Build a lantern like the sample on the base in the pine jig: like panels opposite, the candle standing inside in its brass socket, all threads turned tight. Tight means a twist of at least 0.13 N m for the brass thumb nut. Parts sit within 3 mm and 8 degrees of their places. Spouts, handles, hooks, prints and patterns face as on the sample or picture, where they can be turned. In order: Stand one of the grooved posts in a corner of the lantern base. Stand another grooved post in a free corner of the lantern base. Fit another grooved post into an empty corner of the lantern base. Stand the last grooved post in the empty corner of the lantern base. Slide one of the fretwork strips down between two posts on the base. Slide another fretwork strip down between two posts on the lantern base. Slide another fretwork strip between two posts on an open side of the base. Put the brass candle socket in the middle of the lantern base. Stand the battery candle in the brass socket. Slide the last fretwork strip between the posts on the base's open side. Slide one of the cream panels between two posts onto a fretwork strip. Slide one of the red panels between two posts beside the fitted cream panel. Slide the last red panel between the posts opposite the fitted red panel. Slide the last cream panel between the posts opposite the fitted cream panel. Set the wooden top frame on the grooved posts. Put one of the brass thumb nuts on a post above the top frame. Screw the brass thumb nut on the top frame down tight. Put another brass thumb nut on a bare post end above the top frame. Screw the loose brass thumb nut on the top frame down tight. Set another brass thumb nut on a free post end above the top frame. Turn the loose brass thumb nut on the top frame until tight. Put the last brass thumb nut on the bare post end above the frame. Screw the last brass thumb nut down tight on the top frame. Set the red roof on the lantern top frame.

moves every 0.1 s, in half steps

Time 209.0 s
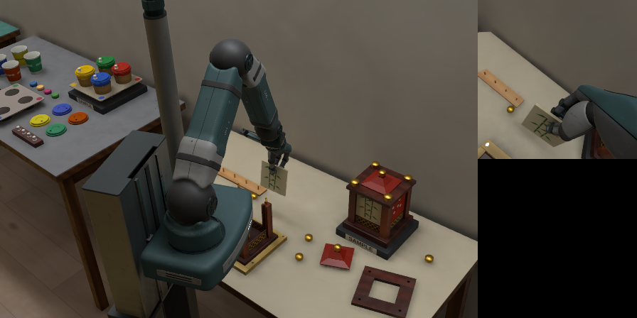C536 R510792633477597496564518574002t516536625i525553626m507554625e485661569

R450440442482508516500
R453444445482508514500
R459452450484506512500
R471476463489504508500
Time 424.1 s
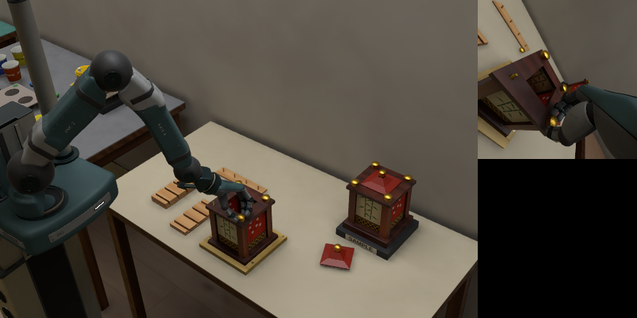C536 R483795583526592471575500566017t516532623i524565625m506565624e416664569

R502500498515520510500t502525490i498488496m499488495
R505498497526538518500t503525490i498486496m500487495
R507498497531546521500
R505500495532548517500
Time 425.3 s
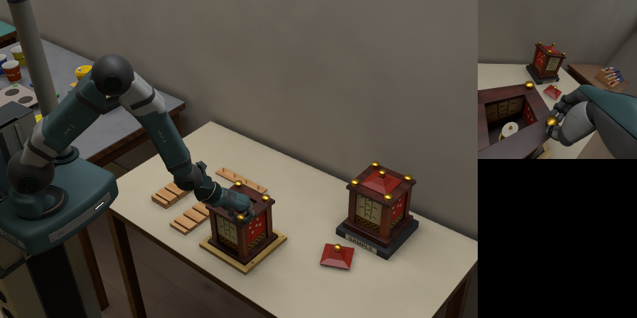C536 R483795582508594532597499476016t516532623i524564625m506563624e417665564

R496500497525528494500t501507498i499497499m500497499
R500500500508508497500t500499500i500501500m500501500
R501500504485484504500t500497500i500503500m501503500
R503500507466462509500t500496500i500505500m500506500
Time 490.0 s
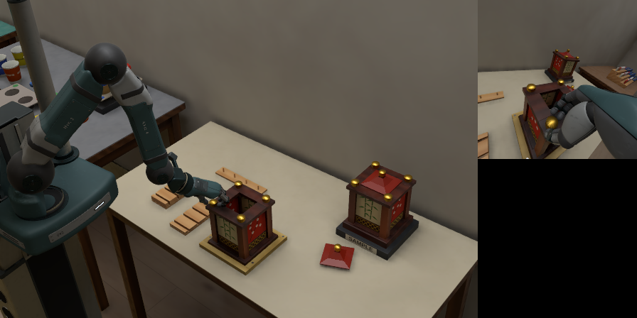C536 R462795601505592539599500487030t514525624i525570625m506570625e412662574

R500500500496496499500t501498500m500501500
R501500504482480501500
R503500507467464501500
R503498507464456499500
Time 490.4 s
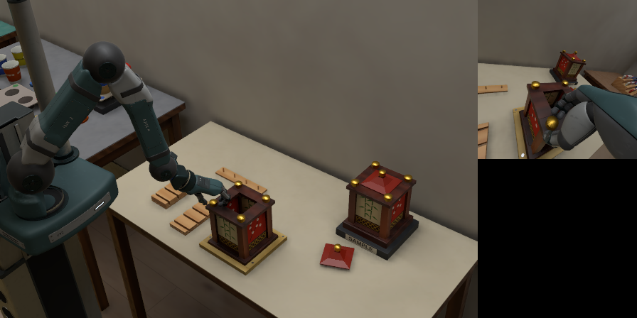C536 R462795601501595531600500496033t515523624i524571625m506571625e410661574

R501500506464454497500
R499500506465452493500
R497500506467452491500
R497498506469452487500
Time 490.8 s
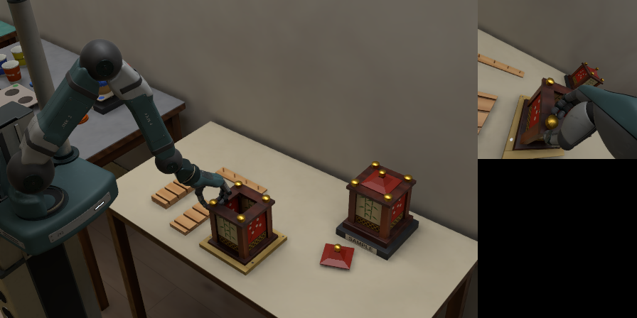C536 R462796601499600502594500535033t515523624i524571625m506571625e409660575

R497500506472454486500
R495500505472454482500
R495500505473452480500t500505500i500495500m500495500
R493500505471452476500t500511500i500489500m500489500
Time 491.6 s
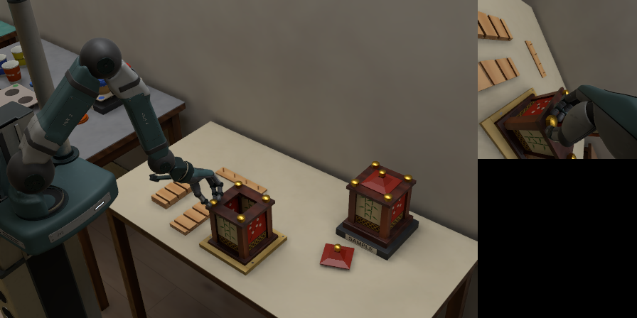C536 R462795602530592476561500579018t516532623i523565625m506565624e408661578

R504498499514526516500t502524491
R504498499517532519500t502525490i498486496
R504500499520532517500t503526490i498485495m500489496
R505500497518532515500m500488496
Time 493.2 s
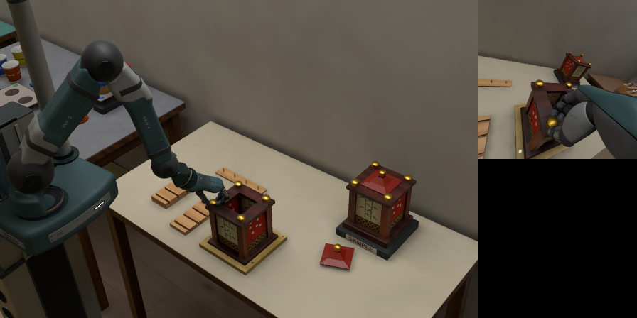C536 R462795601500596527600500501015t511533623i524563625m506564624e410661574

R499502492526530500500
R499502494516520500500
R501502496508508501500t511526489i497488496
R500502498502502500500
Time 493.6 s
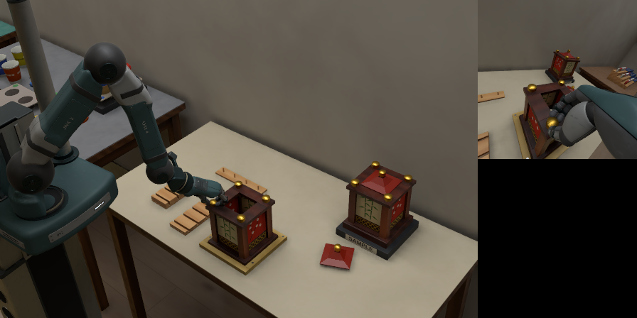C536 R462795601505592539599500487014t511534623i524562624m506563625e411662574

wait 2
Rt506514495i499494498m500493497
Rt500499500i500499500m500499500
Rt500498500i500502500m500502500
R500502498t500496500i500504500m500505500
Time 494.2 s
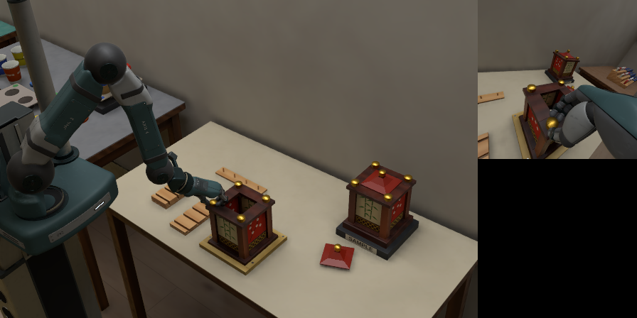C536 R462795601505592539599500487018t510531623i524563625m506565625e412662574

Rt502492500i500508500m500508500
Rt504491501i499509501
Rt504494501i499505500m500503500
Ri500501500
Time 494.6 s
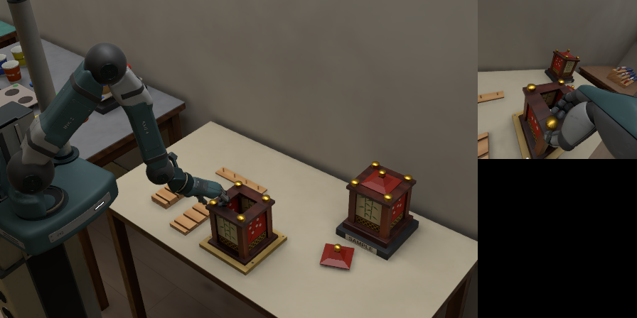C536 R462795601505592539599500487034t514523624i523571625m506571625e412662574

hold
hold
R502500502484482500500
R503500507465462501500
R503498508460452500500
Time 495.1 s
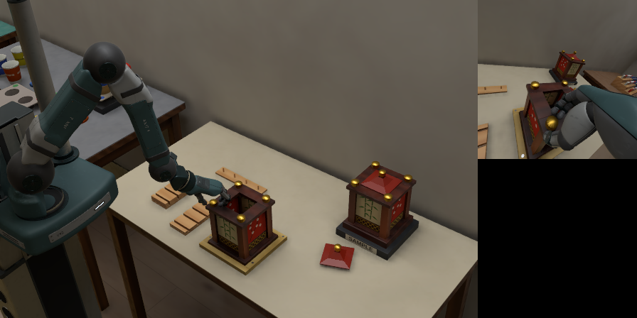C536 R462795601501596528600499500034t515522624i524571625m506571625e411661574

R499500506462452497500
R499500506467454493500
R499500506469454491500
R497500506469454487500
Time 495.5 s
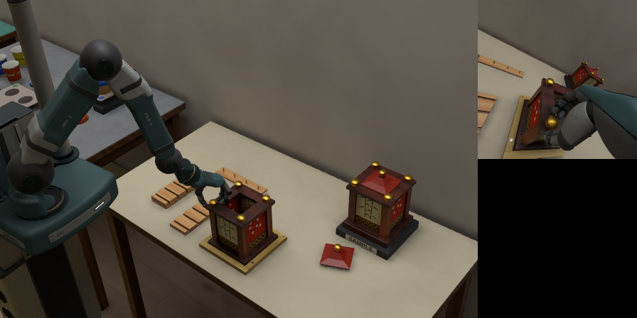C536 R462795601499600502594500534034t515522624i524571625m506571625e409660575

R495500505470452486500
R495498505472452482500
R495500505473454480500t501506500i500495500m500495500
R493500505473452476500t501512500i500489500m500489500
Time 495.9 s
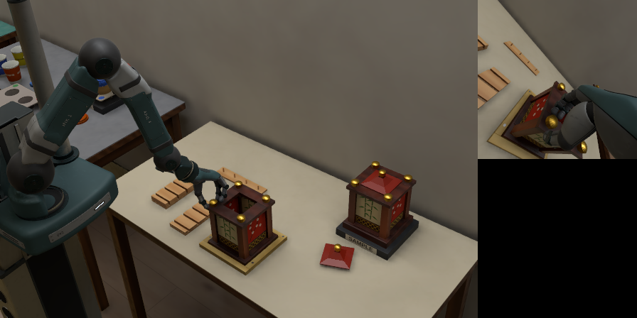C536 R462795602515598483577500564031t515523624i524570625m506570625e408660577

R493500503473454474500m500489500
R496500501484472482500t500505499i499498500m500499500
R496502499497494495500t501513495i498494497m500497497
R500500498507512509500t502524490i498488495m500491495
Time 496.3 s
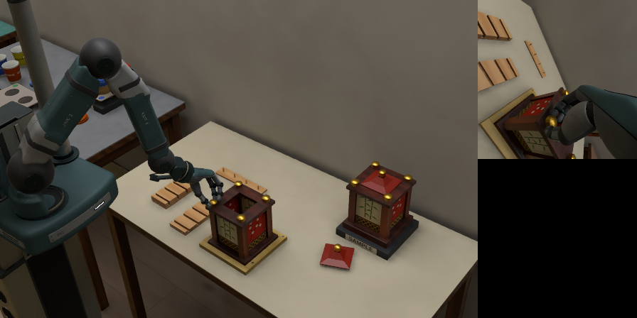C536 R462795602530592477562500579018t516532624i524565625m506564625e408661578

R504500499514524516500t502525490i498486495m500489495
R504498499517532519500t502525490i498484495m499487495
R504498499519532519500
R505500497518532517500t503526489
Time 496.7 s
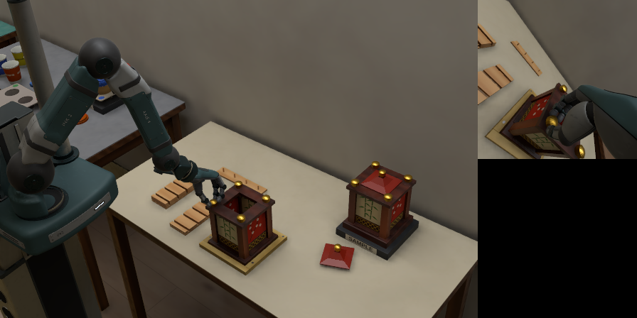C536 R462795602514598483576500565015t514533623i524563625m506563624e408660577

R503500494518532513500t505526489i497487495
R503500494519532511500
R503500494519532511500
R503500494519532511500
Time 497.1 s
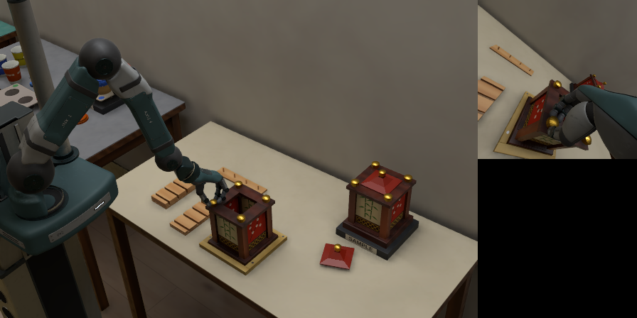C536 R462795602503600495589500546014t511533623i524562624m505563624e408660576

R503500492521532509500t509526489
R503500492521532507500
R501500492521532507500t511526489
R501500492521532505500
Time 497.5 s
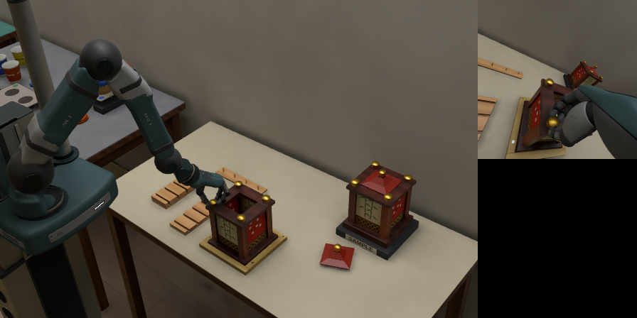C536 R462795602498599510597500524014t510534623i524562625m505563624e409660575

R501500492523532505500
R501500492524534503500t512526489i497487495
R499500490526534502500
R499500492526532500500t514526489i497486495
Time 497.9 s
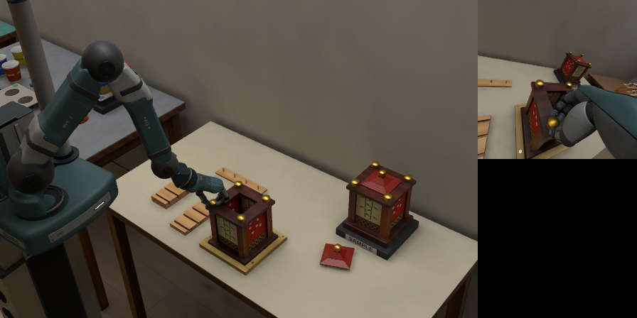C536 R462795602499597525600500504014t509534622i524562625m506564624e410661574

R499500492524530499500
R499500492516520498500t516525490m500486494
hold
R503500496502504500500
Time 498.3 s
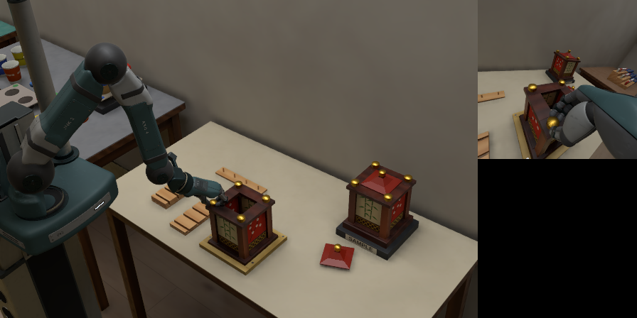C536 R462795601505592539599499488013t509535622i524562625m506564625e412662574

Rt517525489
hold
Rt518525489i497485494m499485493
hold
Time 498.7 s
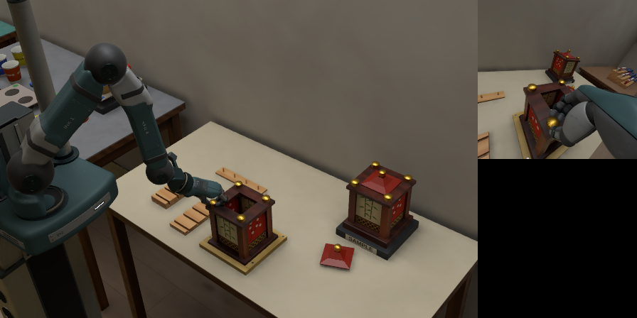C536 R462795601505592539599500487013t509534622i525562625m506564625e412662574

Rt519526489
Rt513520493i497489496m499489495
Rt505507499i499496499m500496499
Rt500499500i500501500m500501500
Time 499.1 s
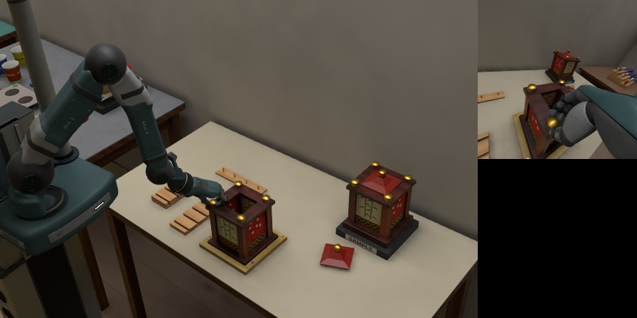C536 R462795601505592539599500487015t509533623i525562625m506564625e412662574

Rt500497500i500504500m500504500
R500500498t501496500i500506500m500506500
Rt504491500i500508500m500507500
Rt506490501i499505500m500503500
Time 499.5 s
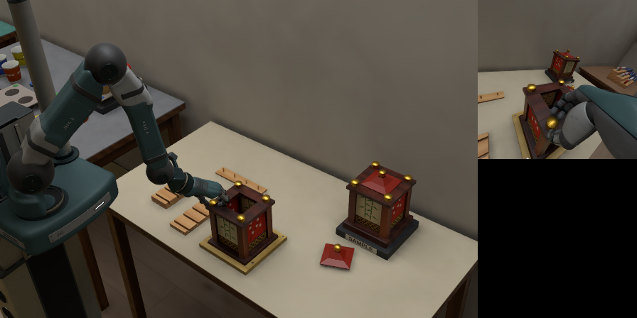C536 R462795601505592539599500487028t511526623i525569625m506571625e412662574

Rt505494501
Rt503498501
Rm500500501
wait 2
R500486500i500500501
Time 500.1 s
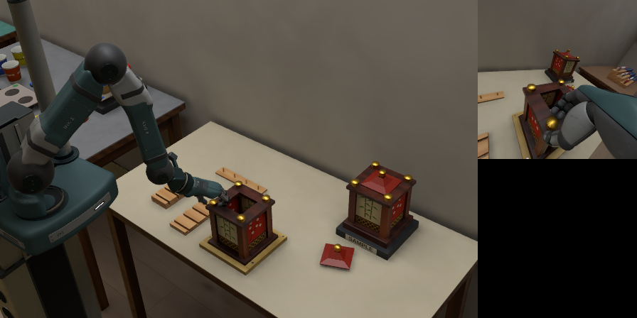C536 R462795601505592539599500487033t514522624i524571625m506571626e412662574

R500468500
R498450500
R498444500
R500454500
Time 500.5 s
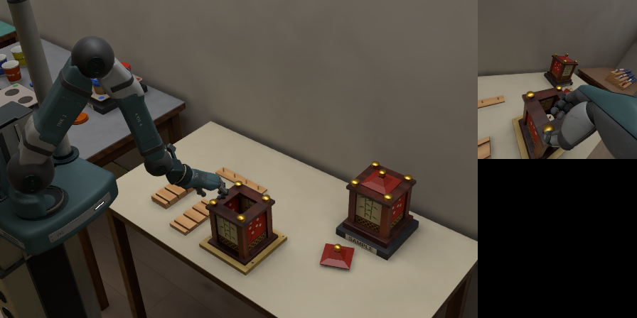C536 R462788601505592539599500487033t514523624i524571626m506571626e404656571

R500470500
R500486500
hold
hold
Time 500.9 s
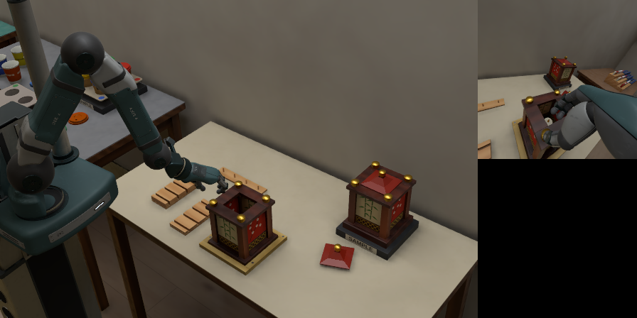C536 R462782601505592539599500487033t514523624i524571626m506571626e401653570

B501500499
B509500495
B524500487
B540499479
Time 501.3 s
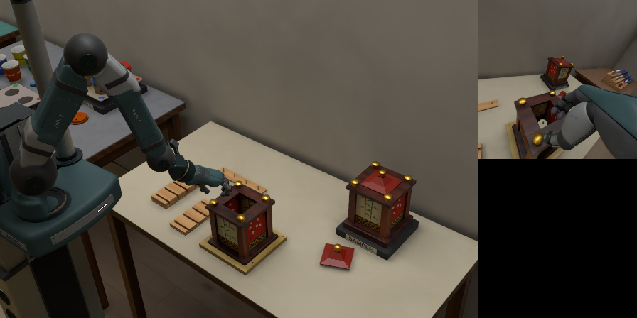C536 R467782595507592539599499484033t514523624i524571626m506571626e404653567

B550499473
B553499472
B548499474
B537499479
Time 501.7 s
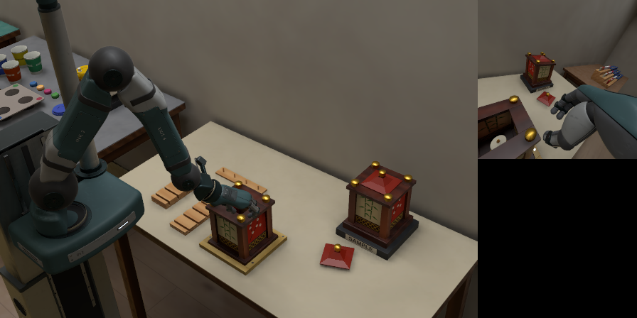C536 R487782571509592539597500476033t514523624i524571626m506571626e421653548

B521500489
hold
hold
hold
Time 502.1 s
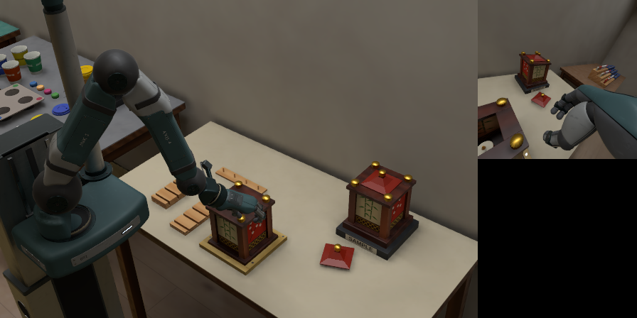C536 R489782568510592538597500475033t514523624i524571626m506571626e425653544

hold
hold
hold
hold
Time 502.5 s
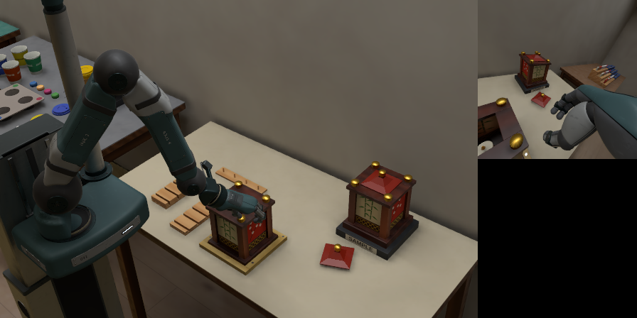C536 R489782567510592538597500475033t514523624i524571626m506571626e425653544

hold
hold
R520510505496496499500
R541520510492492501500
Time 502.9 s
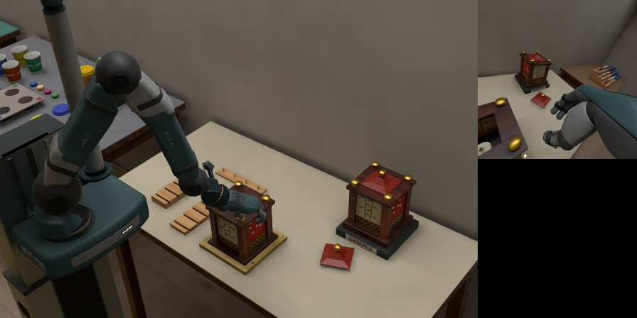C536 R492783568509592537597499477033t514523624i524571626m506571626e426654544

R564534515488488500500
R580542520486484500500
R586544521484482500500
R588544519484482500500
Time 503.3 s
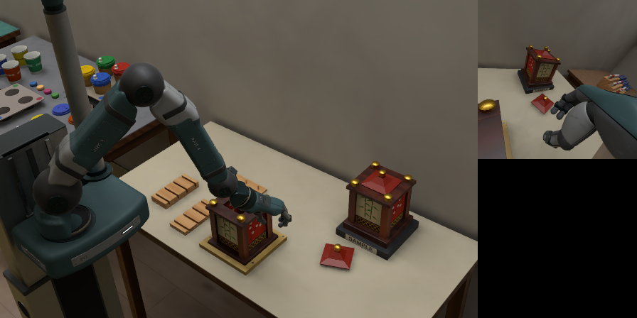C536 R508792572504596528599498489033t514523624i524571626m506571626e437663547

R588544519484482498500
R588544519484480498500
R588544521484480500500
R588546521484482500500
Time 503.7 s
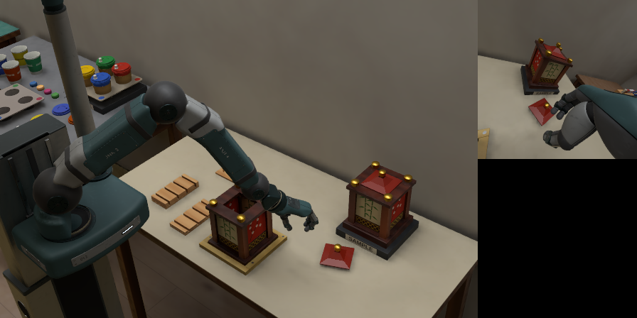C536 R527802576501599516600498504033t514523624i524571626m506571626e447677550

R588546519486482498500
R588546519486482498500
R586544519484480498500
R584544518486480498500
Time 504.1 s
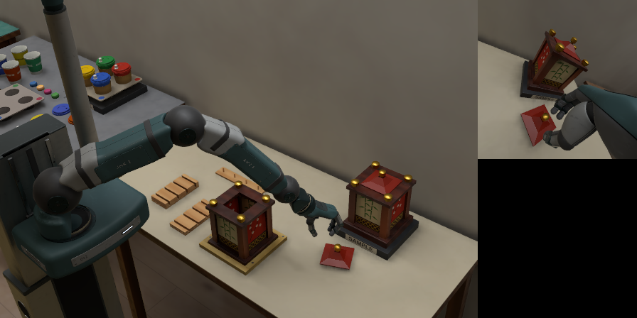C536 R545812579499600505598500518033t514523624i524571626m506571626e456695552

R568544516488484498500
R549542511492490499500
R527534506496494497500
R512524502
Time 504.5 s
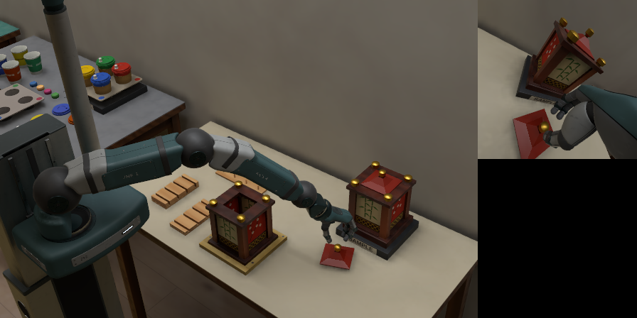C536 R554820581500600500597500525033t514523624i524571626m506571626e460712553

R502514498
hold
hold
hold
hold
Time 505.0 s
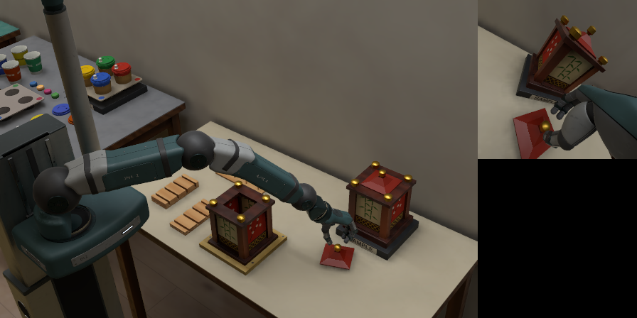C536 R554822581500600500597500525033t514523624i524571626m506571626e460714553

R500510500
R500520500
R500530500
R500532500
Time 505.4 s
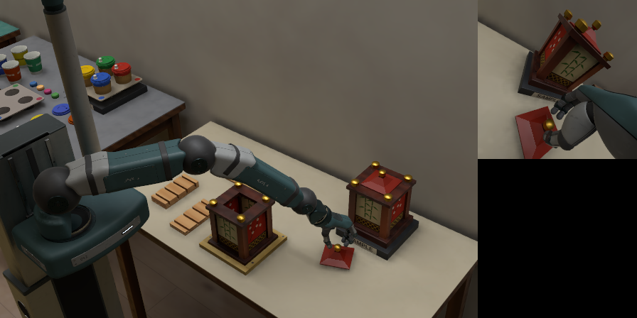C536 R554825581500600500597500525033t514523624i524571626m506571626e460718553

R500524500
R500514500
R500506500
hold
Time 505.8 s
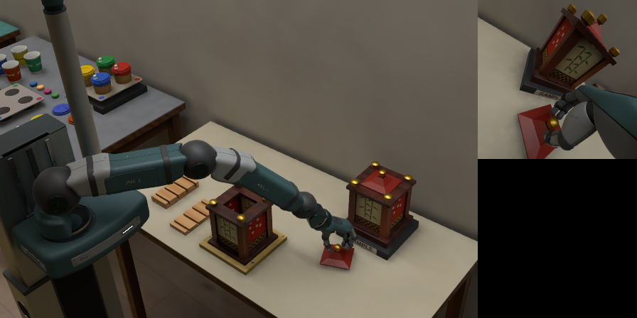C536 R554829581500600500597500525033t514523624i524571626m506571626e461721554

hold
Rt501511501i500488500m500488500
hold
Rt500511500i499492499m500494499
Rt500503499i499497499m500498499
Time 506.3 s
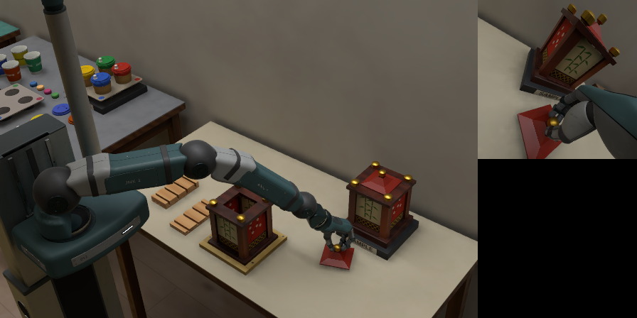C536 R554829581500600500597500525015t515531625i524561626m506562626e461721554

Rt500504498i499496499m500497499
Rt501508497i499494498m500494498
Rt501511497i499493498m500494498
hold
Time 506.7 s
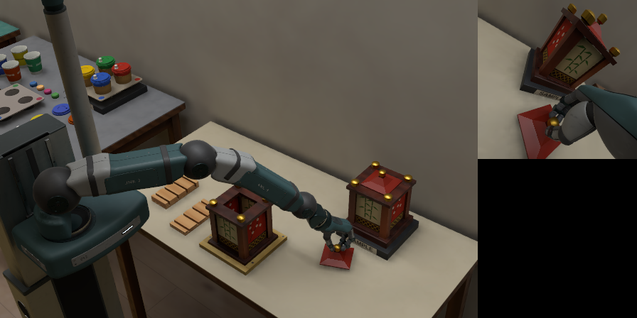C536 R554829581500600500597500525014t515531624i524560625m507561625e461721554

hold
hold
hold
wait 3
R498474500
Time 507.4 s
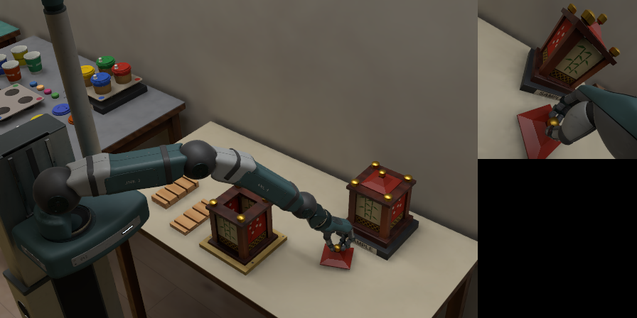C536 R554829581500600500597500525013t515531624i524560625m507560625e461721554

R498448500
R500420500
R500402500
R500392500
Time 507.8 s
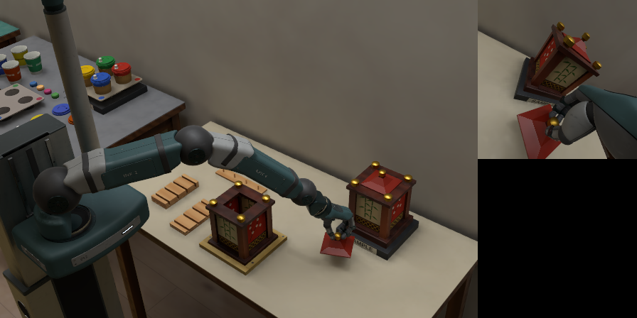C536 R554814581501600500597499525013t515531624i524560625m507560625e459708553

R498390498
R500392498
R500392500
R500394500
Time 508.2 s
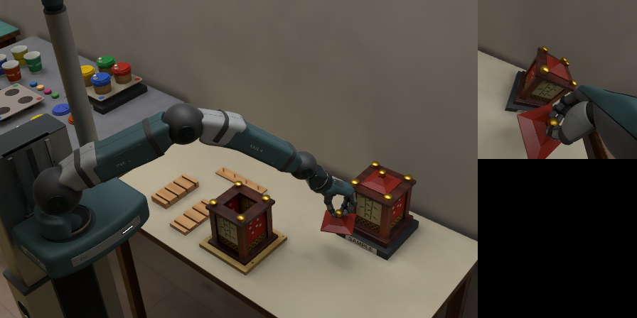C536 R554792581500600500597499525013t515531624i524560625m507560625e455692552

R500392500
R500394500
R500400500
R500424500
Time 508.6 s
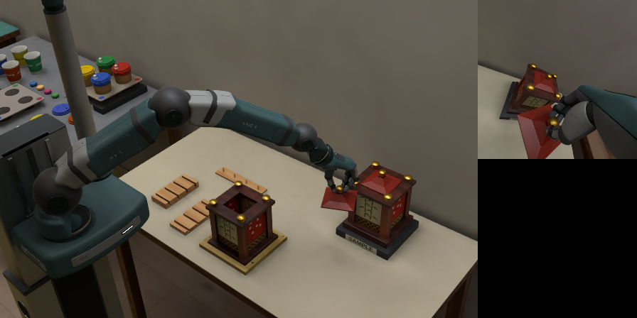C536 R554770581500600500597500525013t515531624i524560625m507560625e449680551

R500450500
R500476500
hold
hold
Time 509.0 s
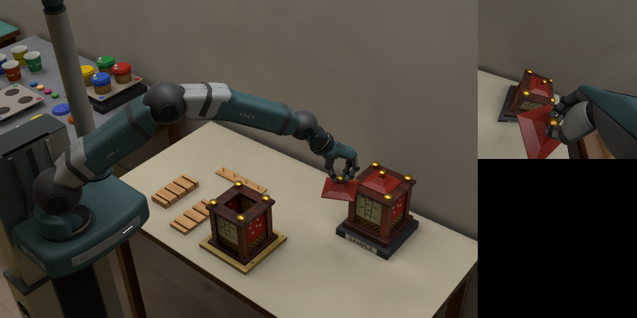C536 R554763581500600500597500525013t515531624i524560625m507560625e448678550

hold
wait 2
R498502498
hold
hold
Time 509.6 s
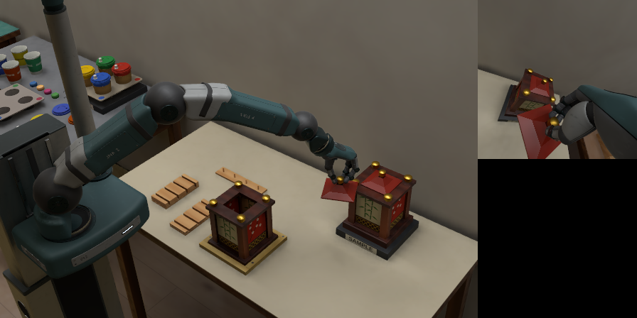C536 R554764581500600500597500525013t515531624i524560625m507560625e448678550

R500498500
hold
B502500502
B509500509
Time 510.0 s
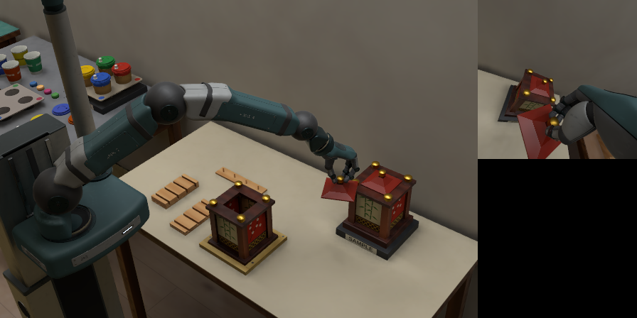C536 R554763582500600500597500525013t515531624i524560625m507560625e448678550

B520500519
B531501527
R502500498 B541501534
B549501542
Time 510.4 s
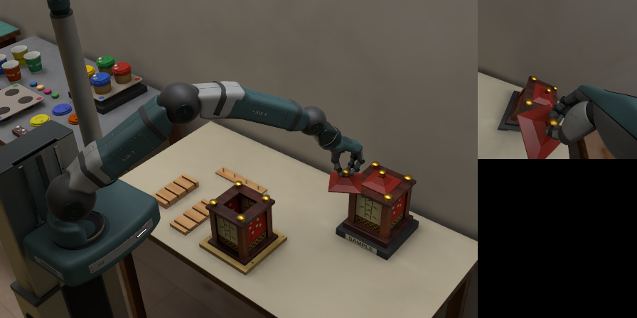C536 R561763590500600500594500534013t515531624i524560625m507560625e456678549

R500500502 B556502550
B561503558
R500500502t502511497i499495499m499495498 B566503562
B569504564
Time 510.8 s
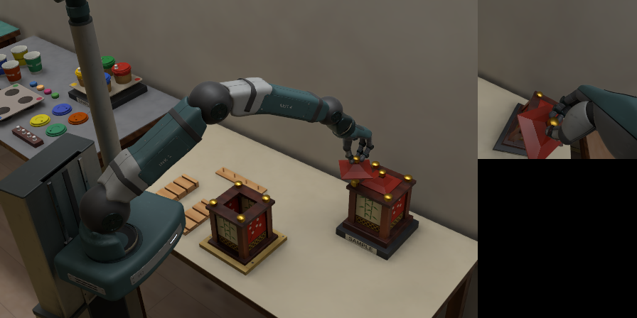C536 R570763606500600500587500550013t515532624i524560626m506560625e473678547

B570504565
B568504564
B566504561
B561504558
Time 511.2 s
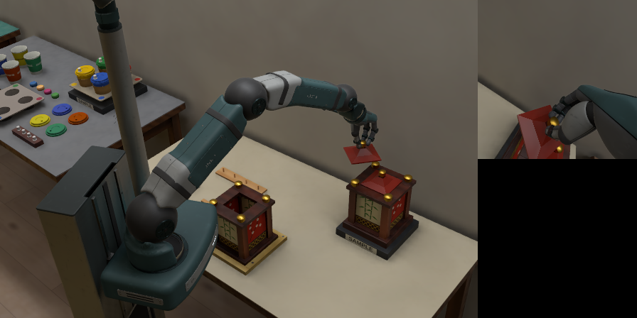C536 R577764625500600500576500565013t515532624i524560626m506560625e493678549

B556503552
B549502545
B541502537
R500498500 B531501530
